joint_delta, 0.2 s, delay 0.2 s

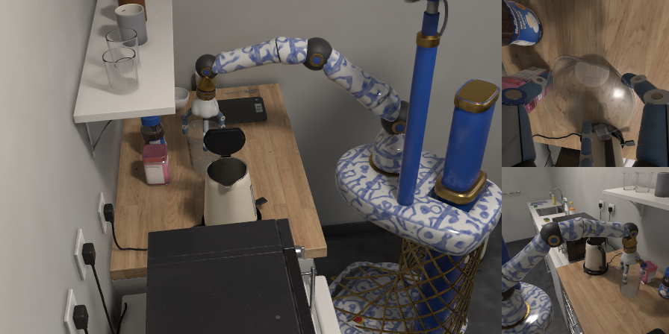R joints -31 44 6 59 -4 69 -161, 569 352 135, 10 9 -99, -95 -29 -13, 112, tips 0 -62 147, 56 36 147, -53 34 147. Torso joints 553. Camera -639 1542 1290, 51 -60 -61, -78 -62 -4

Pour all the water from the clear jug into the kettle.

R501500501510499486502485t500509501i477491500m522492499
